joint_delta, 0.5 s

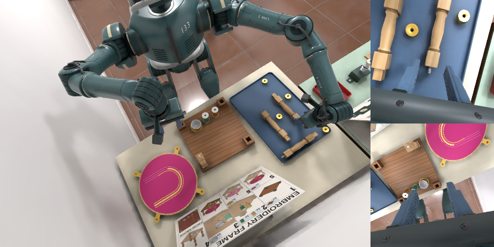R joints 125 19 -98 69 -60 104 -128, 489 -93 347, 0 0 -100, 0 -100 0, 48. L joints 99 41 -126 48 -57 96 18, 504 403 60, -39 -11 -91, -29 96 1, 42. Torso joints 328. Base. Camera 785 -4 982, -42 -6 -91, 27 95 -18

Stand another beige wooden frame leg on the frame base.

R500500500499500501500500 L460528529548476458521500
